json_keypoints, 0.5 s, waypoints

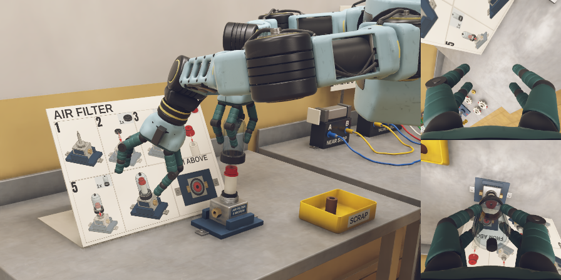R 377 -32 210, 0 0 -100, 44 90 0, 30, tips 19 -22 130, 19 24 131, -19 23 131, -19 -22 130. L 518 194 178, 40 -6 -92, -92 2 -40, 70, tips 19 44 131, 19 -43 131, -19 -42 131, -19 43 131. Base. Camera 190 1329 585, 17 -95 -27, -98 -19 6
{"right": {"points": [377.1, -32.2, 330.0, 366.4, -54.7, 210.0, 388.1, -9.8, 210.0], "thumb": [19.1, -22.4, 129.8], "index": [18.6, 23.6, 130.6], "middle": [-18.6, 22.7, 130.6], "ring": [-18.6, -21.6, 130.1]}, "left": {"points": [470.8, 201.1, 287.8, 477.0, 195.1, 159.8, 559.8, 193.3, 195.8], "thumb": [18.9, 43.6, 131.0], "index": [18.6, -42.9, 131.3], "middle": [-18.6, -42.5, 131.0], "ring": [-18.6, 42.8, 131.1]}, "base": [0.0, 0.0, 0.000]}

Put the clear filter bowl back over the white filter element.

{"right": {"points": [377.7, -33.2, 286.3, 371.3, -49.6, 166.4, 383.8, -17.3, 166.3], "thumb": [18.1, 4.7, 118.6], "index": [20.1, -18.4, 105.6], "middle": [-16.6, -18.3, 105.6], "ring": [-17.1, 17.4, 107.1]}, "left": {"points": [470.6, 200.8, 287.8, 476.7, 194.9, 159.8, 559.9, 193.1, 196.0], "index": [18.6, -43.8, 130.9], "middle": [-18.6, -42.6, 131.0], "ring": [-18.6, 42.5, 131.0]}, "base": [0.0, 0.2, 0.000]}
